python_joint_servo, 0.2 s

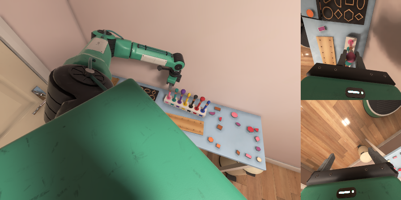R joints -35 103 -5 107 90 -49 21, 409 -560 255, 0 0 -100, 0 100 0, 110. L joints 53 60 -78 94 69 -72 -27, 543 403 180, -1 2 -100, 89 46 0, 26. Torso joints 865. Base. Head 52 57. Camera 98 54 862, 33 43 -84, 79 -62 0
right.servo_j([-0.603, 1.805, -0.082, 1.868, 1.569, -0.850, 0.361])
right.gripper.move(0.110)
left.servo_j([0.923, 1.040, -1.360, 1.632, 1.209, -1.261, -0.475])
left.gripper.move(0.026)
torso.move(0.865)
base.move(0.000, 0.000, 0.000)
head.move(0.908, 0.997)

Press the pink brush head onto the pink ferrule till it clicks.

left.servo_j([0.906, 1.027, -1.365, 1.607, 1.198, -1.238, -0.481])
left.gripper.move(0.000)
